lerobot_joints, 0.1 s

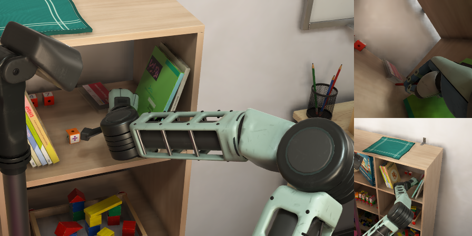R joints -24 43 82 112 40 -50 -71, 393 643 963, 20 64 -75, 22 71 67, 0, tips 14 37 104, 20 40 105, 5 40 105, -8 34 51, -18 34 46. Camera 15 -471 1661, 37 77 -52, 92 -40 7
{"j1.pos": -23.9, "j2.pos": 42.9, "j3.pos": 81.8, "j4.pos": 112.2, "j5.pos": 40.4, "j6.pos": -50.0, "j7.pos": -71.3, "grip.pos": 0, "thumb_x.pos": 13.7, "thumb_y.pos": 36.9, "thumb_z.pos": 103.7, "index_x.pos": 20.1, "index_y.pos": 40.4, "index_z.pos": 104.9, "middle_x.pos": 4.9, "middle_y.pos": 39.7, "middle_z.pos": 105.0, "ring_x.pos": -8.0, "ring_y.pos": 34.2, "ring_z.pos": 50.8, "little_x.pos": -17.6, "little_y.pos": 34.1, "little_z.pos": 46.1}

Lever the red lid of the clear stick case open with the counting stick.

{"j1.pos": -25.8, "j2.pos": 43.6, "j3.pos": 80.7, "j4.pos": 110.3, "j5.pos": 40.4, "j6.pos": -49.9, "j7.pos": -72.1, "grip.pos": 0, "thumb_x.pos": 13.0, "thumb_y.pos": 40.2, "thumb_z.pos": 102.6, "index_x.pos": 19.2, "index_y.pos": 37.7, "index_z.pos": 103.9, "middle_x.pos": 4.8, "middle_y.pos": 38.3, "middle_z.pos": 103.8, "ring_x.pos": -8.3, "ring_y.pos": 34.6, "ring_z.pos": 51.0, "little_x.pos": -17.5, "little_y.pos": 34.0, "little_z.pos": 45.6}
